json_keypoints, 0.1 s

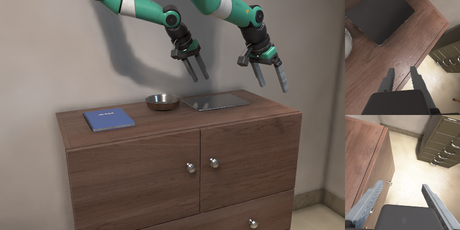R 410 -240 983, 49 -8 -87, -17 -98 0, 80. L 351 14 984, 49 -9 -87, 39 -87 31, 32. Base. Camera -540 -790 1233, 65 70 -31, 73 -69 -2
{"right": {"points": [351.4, -229.9, 1087.3, 418.8, -190.9, 983.2, 401.5, -289.3, 983.0]}, "left": {"points": [291.8, 24.9, 1088.3, 360.7, -8.3, 992.3, 340.8, 36.5, 976.3]}, "base": [0.0, 0.0, 0.000]}

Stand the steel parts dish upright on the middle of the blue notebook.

{"right": {"points": [351.4, -229.8, 1087.3, 418.8, -190.5, 983.4, 401.6, -289.0, 983.0]}, "left": {"points": [291.8, 25.0, 1088.3, 360.8, -8.0, 992.3, 340.8, 36.8, 976.3]}, "base": [6.8, -7.8, 0.122]}
